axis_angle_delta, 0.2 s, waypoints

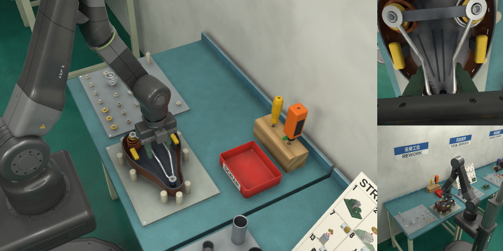R 412 12 89, 0 0 -100, 100 1 0, 48. Base. Camera 145 -737 1002, 31 63 -72, 89 -45 -1

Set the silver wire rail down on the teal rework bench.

position: 0.0 0.0 0.1; rotation: -0.37 0.91 -0.17 0.1; gripper: 3.8
base: 0.0 0.0 0.0
